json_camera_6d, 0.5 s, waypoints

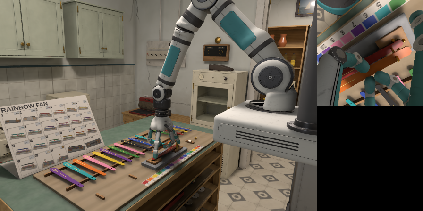R 14 191 1014, 0 98 21, -83 -12 55, 15, tips 0 -16 133, 93 -30 143, 9 12 132, -9 12 132, -97 -32 141. Base. Camera 480, 2 -98 -21
{"arm": {"position": [0.014, 0.191, 1.014], "rotation": [-0.563, 0.172, -0.808, -0.826, -0.115, 0.552], "gripper": 0.015, "thumb": [0.000, -0.016, 0.133], "index": [0.093, -0.030, 0.143], "middle": [0.009, 0.012, 0.132], "ring": [-0.009, 0.012, 0.132], "little": [-0.097, -0.032, 0.141]}, "base": [0.000, 0.000, 0.000]}

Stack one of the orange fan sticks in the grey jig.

{"arm": {"position": [0.014, 0.222, 1.021], "rotation": [-0.563, 0.172, -0.808, -0.827, -0.116, 0.551], "gripper": 0.000, "thumb": [0.000, -0.012, 0.130], "index": [0.094, -0.031, 0.143], "middle": [0.010, 0.009, 0.130], "ring": [-0.009, 0.009, 0.131], "little": [-0.097, -0.031, 0.141]}, "base": [0.001, -0.001, 0.001]}
